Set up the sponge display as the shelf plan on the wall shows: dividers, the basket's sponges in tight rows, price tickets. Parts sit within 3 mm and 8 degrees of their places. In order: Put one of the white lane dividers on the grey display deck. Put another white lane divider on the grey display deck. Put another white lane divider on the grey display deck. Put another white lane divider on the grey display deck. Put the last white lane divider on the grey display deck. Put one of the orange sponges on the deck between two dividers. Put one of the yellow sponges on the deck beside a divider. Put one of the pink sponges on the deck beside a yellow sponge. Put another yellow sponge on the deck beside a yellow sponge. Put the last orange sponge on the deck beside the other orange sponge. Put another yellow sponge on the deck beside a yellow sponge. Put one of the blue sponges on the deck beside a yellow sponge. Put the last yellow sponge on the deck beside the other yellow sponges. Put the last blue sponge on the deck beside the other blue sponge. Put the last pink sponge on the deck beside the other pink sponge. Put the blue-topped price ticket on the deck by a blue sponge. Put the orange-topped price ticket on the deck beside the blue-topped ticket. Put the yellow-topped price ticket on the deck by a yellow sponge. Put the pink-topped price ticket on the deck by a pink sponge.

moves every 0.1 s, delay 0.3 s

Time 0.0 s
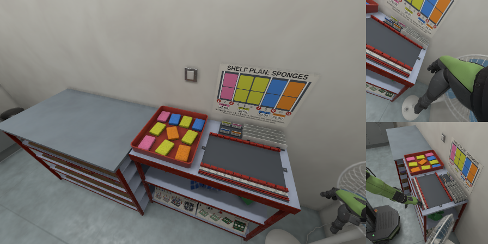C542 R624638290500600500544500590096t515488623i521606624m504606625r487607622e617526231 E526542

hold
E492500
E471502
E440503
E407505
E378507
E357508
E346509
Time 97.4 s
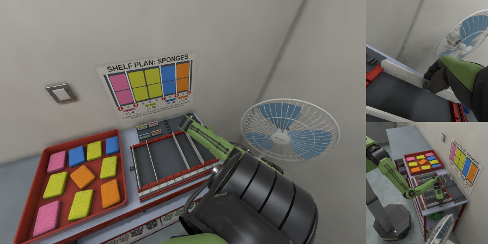C546 R532669379511599504595488529000t515541624i523554625m506556624r489543556e550617313 E451546

R500501500
R499500500
R499499500
R500500500500500500500
R500501499
R500502499
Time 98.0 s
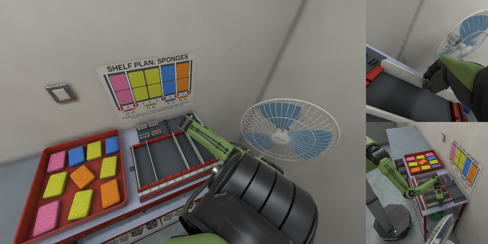C546 R532669379511599504595489529000t515541624i524554625m506556624r489543556e550617313 E451546

R500503500
R500502500
R500501500500500500500
hold
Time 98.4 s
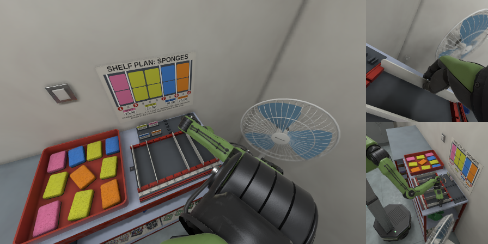C546 R532670379511599504595489529000t515541624i524554625m506556624r489543556e550617313 E451546

hold
hold
hold
R500501500t501508497i499496499m500497498
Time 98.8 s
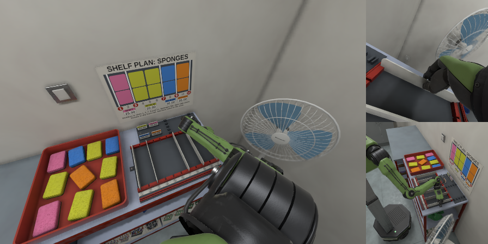C546 R532670379510599504595489529000t515541624i524554625m506556624r489543556e550618313 E451546

Rt500503499i500499499m500499499
Rt500499500i500501500m500501500
R500500500500500500500t500498500i500502500m500502500
Rt500497500i500503500m500503500
Rt500496500i500504500m500504500
Rt500488500i500511500m500511501r500498504
Rm500508501r501497506
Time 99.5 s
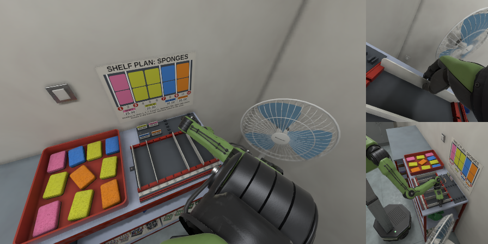C546 R532670379510599504595489529002t515539624i524555625m506558624r489543556e549618313 E451546

Rr501498508
Rt500496500i499503500
R499499499r500500504
R499492499500500499500
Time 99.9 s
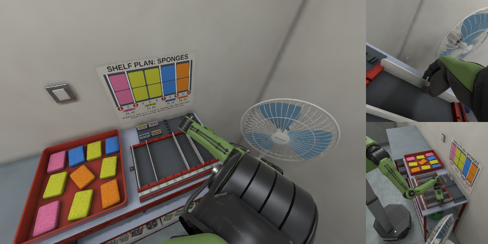C546 R532670379510599504595489529017t515532624i524563625m506565624r489541558e549618313 E451546

R500484500501500498500
R500480501501500498500
R500481500500500498500
R499487499
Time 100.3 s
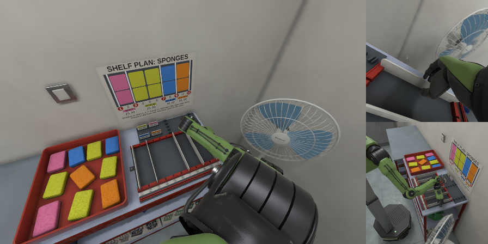C546 R532669379511599503595489529026t515526624i523568625m506568625r490540565e550617313 E451546

R500494499500500499500
R500498500
hold
hold
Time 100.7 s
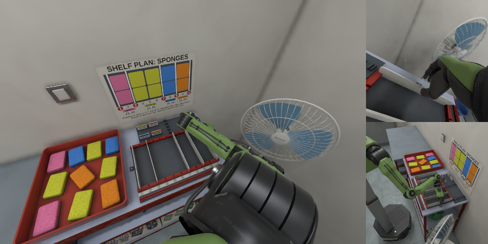C546 R532662379513599504595486529027t515526624i523568625m506568625r490540566e551616314 E451546

R496493506500497501500
R490486512500492501500
R484482514499487502500
R479484512497485502500
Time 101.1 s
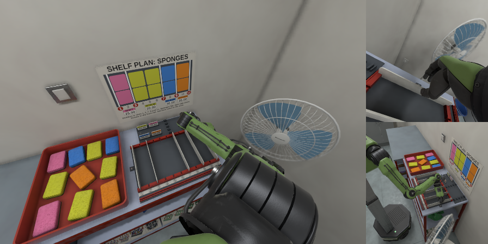C546 R532661379514599504595486529027t515526624i523568625m506568625r490540566e551615314 E451546

R477489509496483502500
R477495507496483502500
R481498504496486501500
R485498502497490501500
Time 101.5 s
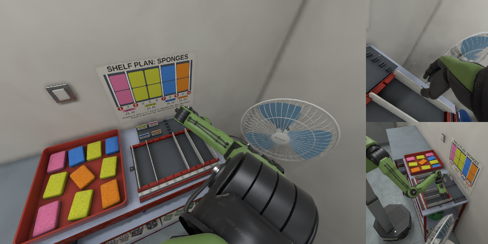C546 R524655385510599504588489547027t515526624i523568625m506568625r490540566e549614317 E451546

R492499501
R497500500500498500500
hold
R500500500500500500500
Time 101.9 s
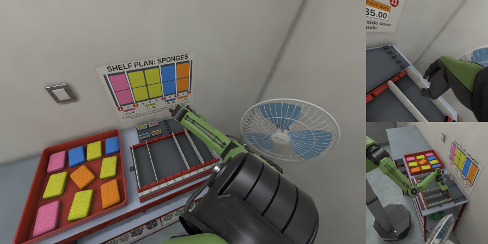C546 R517654386508600500578493562027t515526624i523568625m506568625r490540566e547614318 E451546

hold
Rt500493502i501510501m500504501r500500501
Rt499473501i500530498m500519501r499500513
Rt499455494i499548490m500538496r497525542
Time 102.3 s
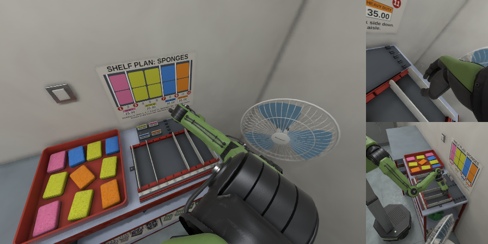C546 R517654386508600501577493563027t515526624i523568625m506568625r490540566e547615318 E451546

Rt501452486i497549482m498551487r497562547
Rt499464483m498543483r498588521
Rt500481487i498515490r500567497
Rt501493493
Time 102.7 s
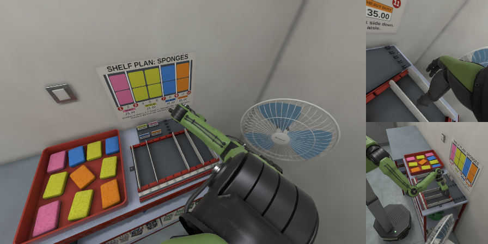C546 R517654386508600500578493563094t514492623i523606621m506596624r488549597e546615318 E451546

Rt501497496r500509494
Rm500501499r500503498
Rt500499499 B498500505
B495500514
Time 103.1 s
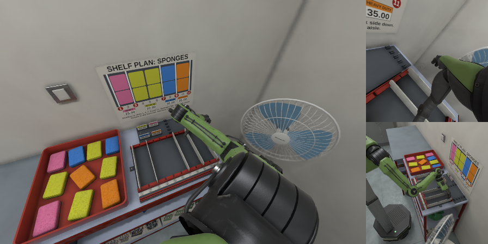C546 R517654386508600500578493563096t515465608i521629607m504630609r487629606e546615318 E451546

B492500525
R499499499 B489500535
B485499544
B482499553
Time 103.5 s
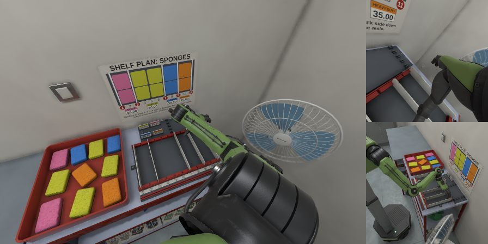C546 R517654386508600500578493563096t515464606i521629607m504630608r487631604e547615317 E451546

B480499560
R500500499 B478499567
R499500500 B476498574
B474498578
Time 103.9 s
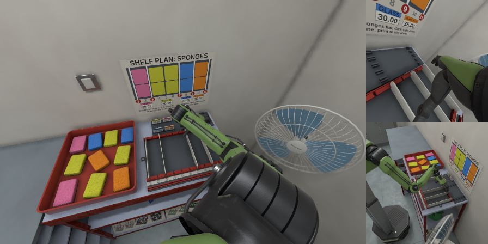C546 R517654386508600500578494563096t515464606i521629607m504630608r487631604e548615318 E451546

B473498580
R500500499500500500500 B472498582
B472498584
B472498583
